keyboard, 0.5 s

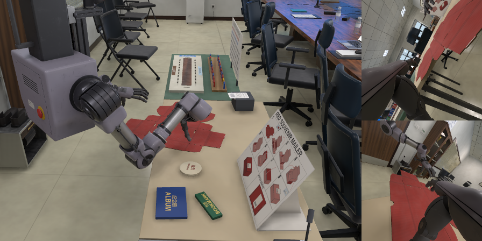R 3 798 1383, -12 98 18, -53 -22 82, 96, tips 15 -38 107, 29 132 104, 5 133 105, -19 133 101, -45 125 81. L -260 855 1783, 43 83 35, -90 37 24, 96, tips 15 38 107, 29 -132 105, 5 -133 106, -19 -133 102, -45 -124 83. Base. Camera 1664, 1 47 88, 100 -1 0

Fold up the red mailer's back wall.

L> x45 thumb 55 -130 -26 index 2 -10 -7 middle 0 -22 -6 ring -1 -10 -3 little 0 2 2
